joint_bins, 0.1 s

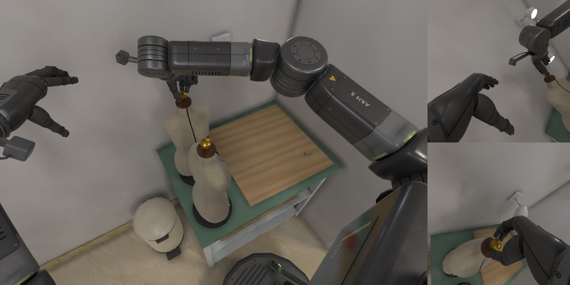R joints 105 7 -99 53 67 -105 101, 621 -137 1187, 1 -5 -100, 45 -89 5, 27, tips 14 24 125, 24 67 125, 6 66 124, -10 43 56, -23 42 52. L joints 79 27 -30 64 88 -69 -31, 645 146 1316, 33 -47 -82, -47 67 -58, 96, tips 15 12 123, 21 -106 124, 4 -106 125, -13 -107 122, -28 -104 102. Torso joints 389. Base. Camera 164 170 1640, 44 -41 -80, -72 -70 -3

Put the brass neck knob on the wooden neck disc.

131 143 127 149 128 150 104 79 128 128 128 128 128 128 128 128 128 128 128 128 128 128 128 128 128 128 128 128 128 128 255 128 128 128 128 128 128 128 128 128 128 128 128 128 128 128 128 128 128 128
